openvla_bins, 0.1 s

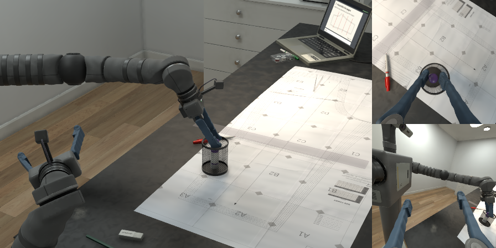R -307 51 1286, -27 -35 90, 89 -44 9, 124. L 88 51 1709, 47 80 38, -6 46 -89, 29. Camera 928, -1 -89 -46

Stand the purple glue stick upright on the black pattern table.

128 128 128 128 128 128 255 128 128 128 128 128 128 36
